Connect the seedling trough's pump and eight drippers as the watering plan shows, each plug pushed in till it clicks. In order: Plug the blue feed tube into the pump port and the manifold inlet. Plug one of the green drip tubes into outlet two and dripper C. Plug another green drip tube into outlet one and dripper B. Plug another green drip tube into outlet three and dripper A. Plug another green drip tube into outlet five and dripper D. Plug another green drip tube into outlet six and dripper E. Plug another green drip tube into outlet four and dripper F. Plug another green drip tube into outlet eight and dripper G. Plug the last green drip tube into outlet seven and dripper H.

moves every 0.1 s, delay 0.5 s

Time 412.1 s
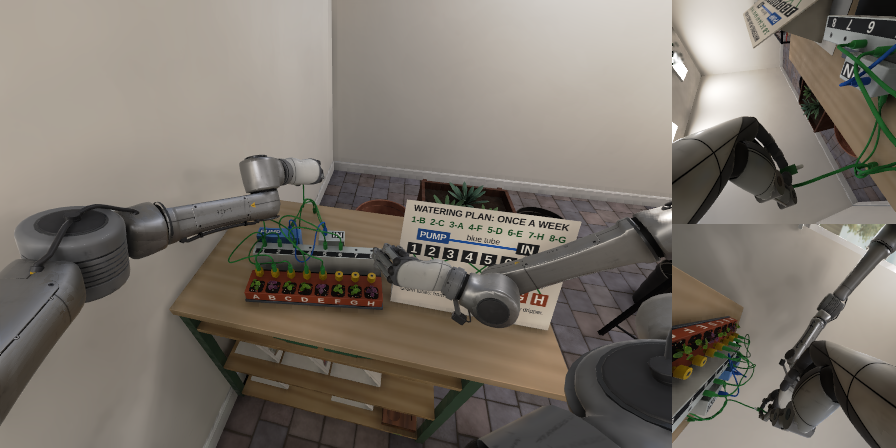C542 R527616363465521591407477470015t515529634i516573636m507547580r489543571e629549319 L476611435488551585401500486000t518460622i519439623m507451568r489453560e414565315 E481542

L500490499t503472483
L500485499t503472483
L500483499t503472483
L500481500t503472483
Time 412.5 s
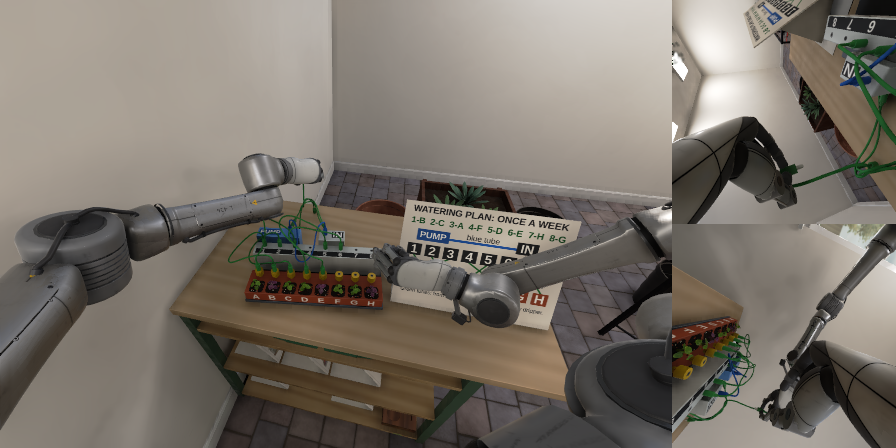C542 R527616363465521591407477470015t515529634i516573636m507547580r489543571e629549319 L476610435488551585401500486000t518460622i519439623m507451568r489453560e414567314 E481542

L500479500t503472483
L501475500t503472483
L502470500t503472483
L502466500t503472483e504476504
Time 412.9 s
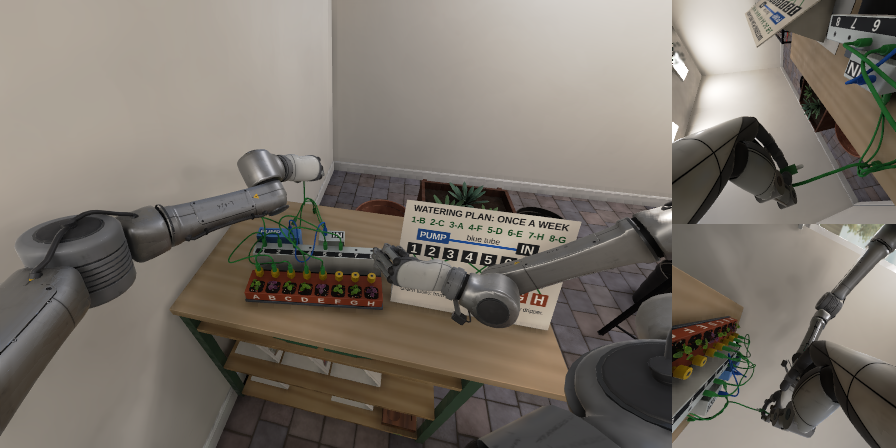C542 R527616363465521591407477470015t515529634i516573636m507547580r489543571e629549319 L476608435488551585401500486000t518460622i519439623m507451568r489453560e414568314 E481542

L502466499t503472483e504474503
L502466498t503472483
L502465499t503472483
L503466498t503472483
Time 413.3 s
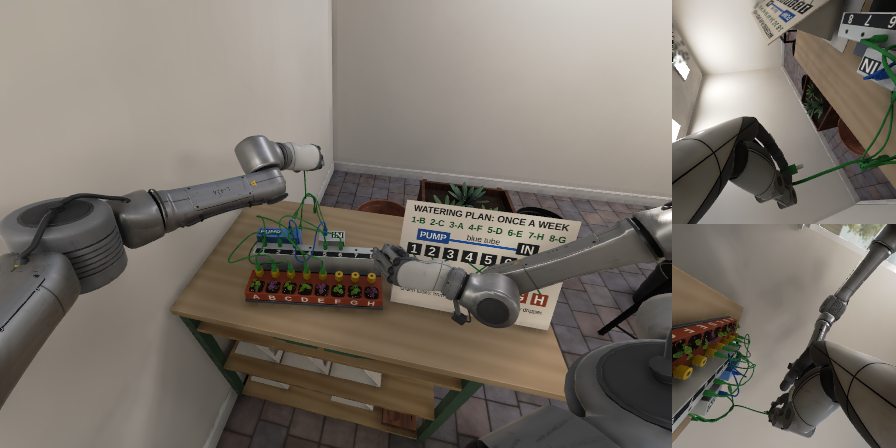C542 R527616363465521591407477470015t515529634i516573636m507547580r489543571e629549319 L476600436488551585401500486000t518460622i519439623m507451568r489453560e413561315 E481542

L504466498t503472483
L504466497t503472483
L505466497t503472483
L506467496t503472483
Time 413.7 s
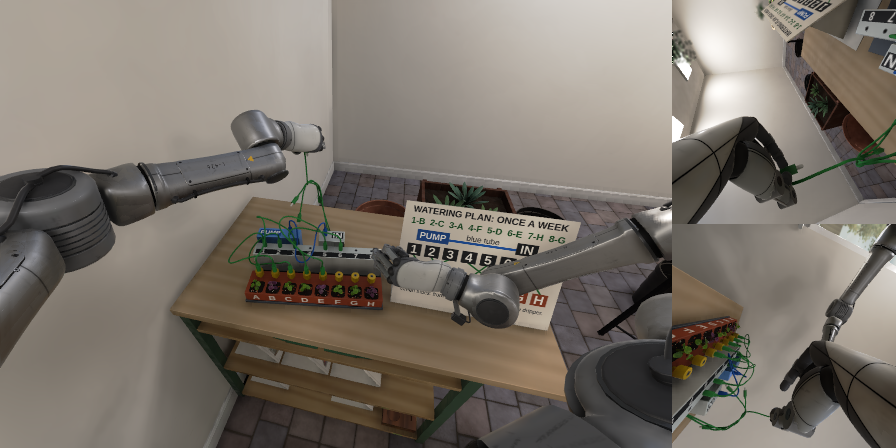C542 R527617363465521591407477470015t515529634i516573636m507547580r489543571e628549319 L477587437488550586401500486000t518460622i519439623m507451568r489453560e413551316 E481542

L507467496t503472483
L509467496t503472483
L511468496t503472483
L514471495t503472483
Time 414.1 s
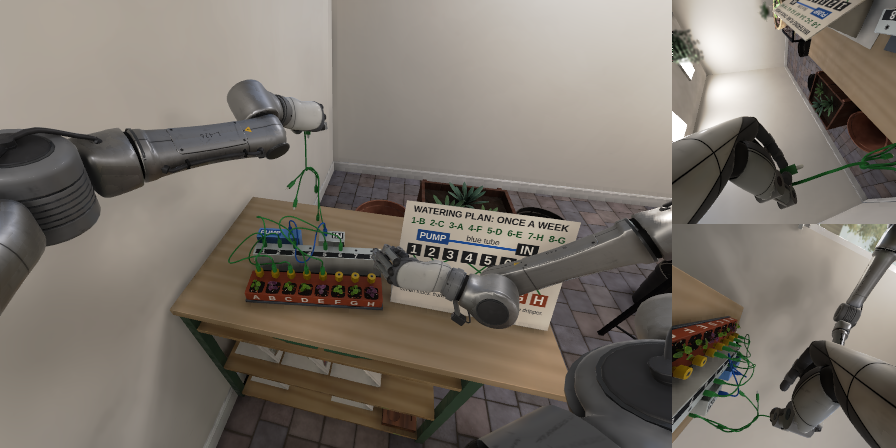C542 R527617363465521591407477470015t515529634i516573636m507547580r489543571e628549319 L479573437488550586401500486000t518460622i519439623m507451568r489453560e415540316 E481542

L516473494t503472483
L518474494t503472483
L520476494t503472483
L522479493t503472483e523489500
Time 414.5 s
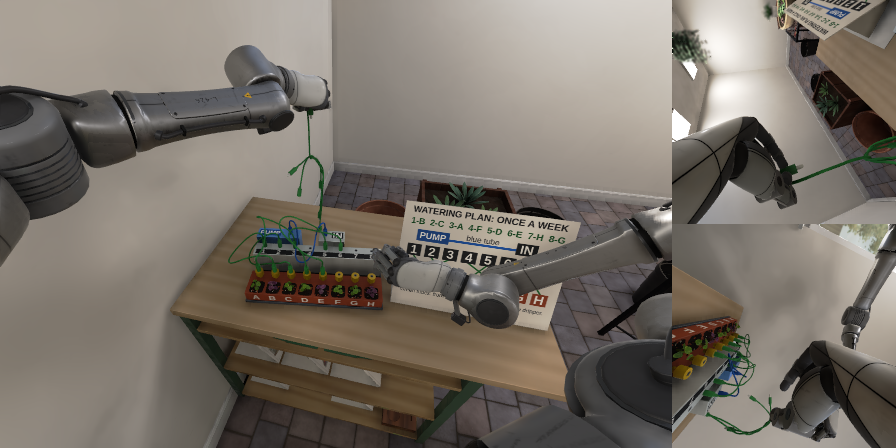C542 R527617363465521591407477470015t515529634i516573636m507547580r489543571e628549319 L482560437488550585401500486000t518460622i519439623m507451568r489453560e418530316 E481542

L522481493t503472483e523490500
L521485492t503472483
L519488493t503472483
L516491494t503472483
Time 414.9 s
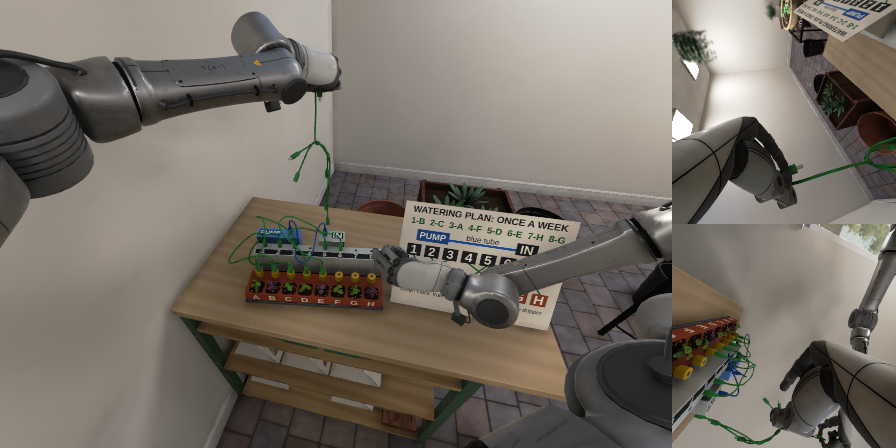C542 R527617363465521591407477470015t515529634i516573636m507547580r489543571e628549319 L489549436488551585401500486000t518460622i519439623m507451568r489453560e423523316 E481542

L515492494t503472483
L512494495t503472483
L509495495t503472483
L506497495t503472483
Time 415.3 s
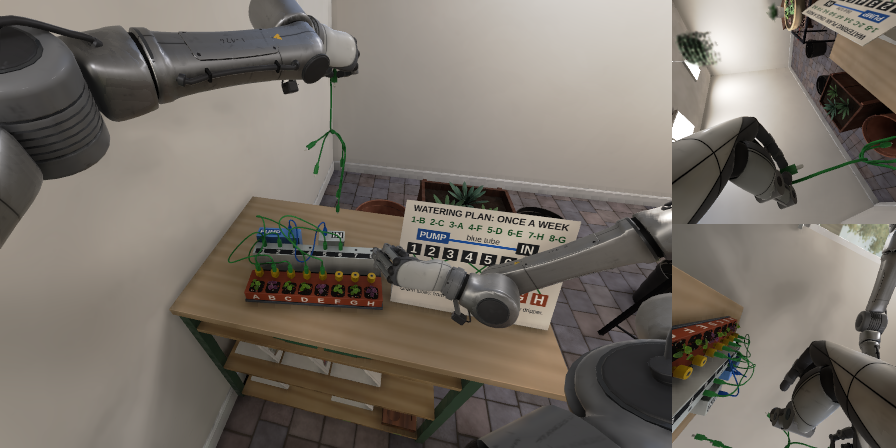C542 R527616363465521591407477470015t515529634i516573636m507547580r489543571e628549319 L498541435488551585401500486000t518460622i519439623m507451568r489453560e431518316 E481542

Lt503472483
Lt503472483
Lt503472483
Lt503472483
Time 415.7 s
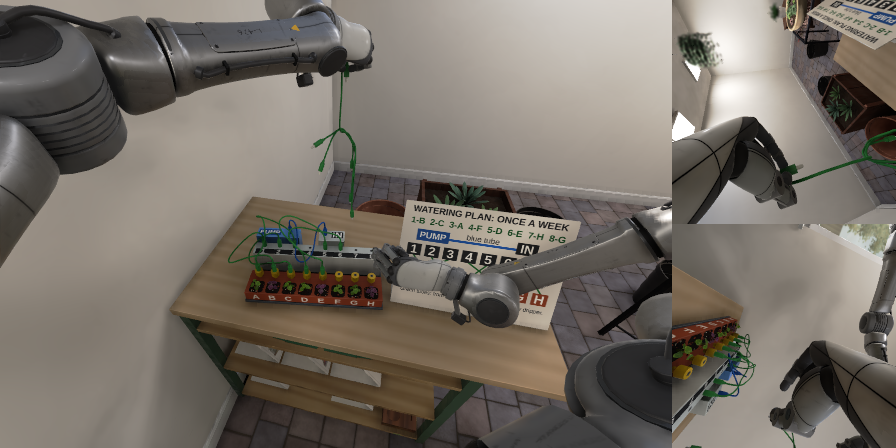C542 R527616363465521591407477470015t515529634i516573636m507547580r489543571e628549319 L505538434488551585401500486000t518460622i519439623m507451568r489453560e436517316 E481542

Lt503472483
Lt503472483
Lt503472483
L499499496t503472483
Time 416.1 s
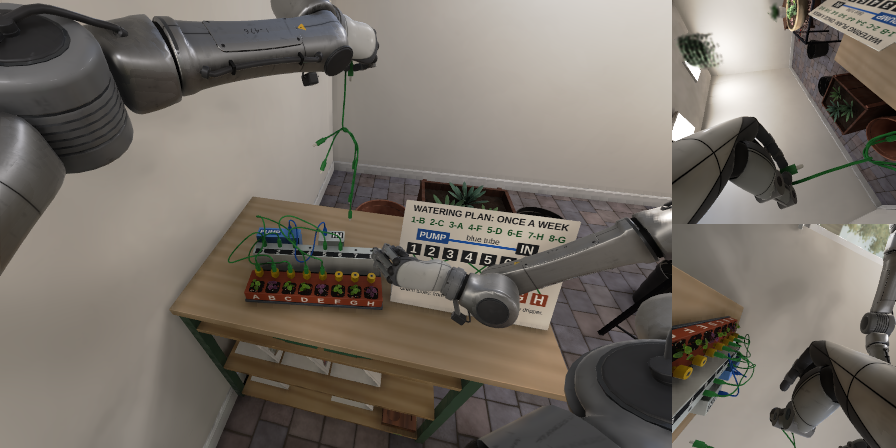C542 R527616363465521591407477470015t515529634i516573636m507547580r489543571e628549319 L506538433488551585401500486000t518460622i519439623m507451568r489453560e437517316 E481542

Lt503472483
Lt503472483
Lt503472483
Lt503472483
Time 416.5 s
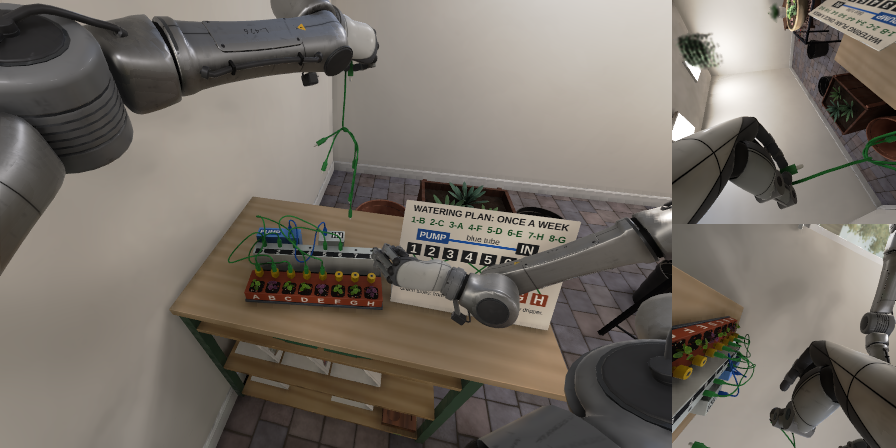C542 R527616363465521591407477470015t515529634i516573636m507547580r489543571e628549319 L506538433488551585401500486000t518460622i519439623m507451568r489453560e437517316 E481542

Lt503472483
Lt503472483
Lt503472483
Lt503472483
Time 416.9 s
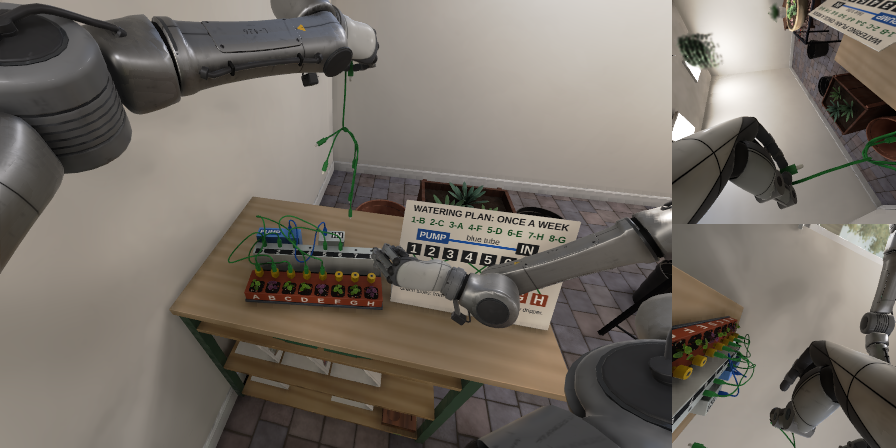C542 R527616363465521591407477470015t515529634i516573636m507547580r489543571e628549319 L506538433488551585401500486000t518460622i519439623m507451568r489453560e437516315 E481542

R497499497501502500500t500499500i500501500 Lt503472483
R492499495503508501500 Lt503472483
R488500494504514502500 Lt503472483
R486503495504518502500 Lt503472483
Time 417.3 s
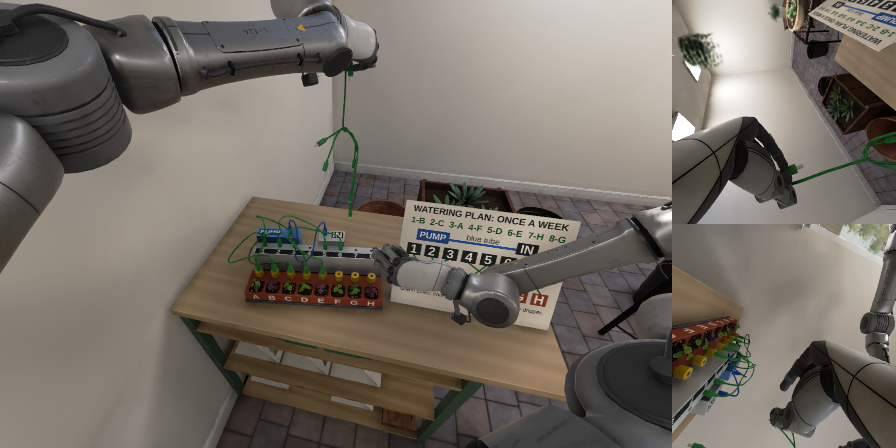C542 R527616363465521591407477470015t515529634i516573636m507547580r489543571e628549319 L506538433488551585401500486000t518460622i519439623m507451568r489453560e437516316 E481542

R485504498504520500500 Lt503472483
R485503502503520499500 Lt503472483
R485503506501520498500e473542517 Lt503472483
R485502510499520497500 Lt503472483
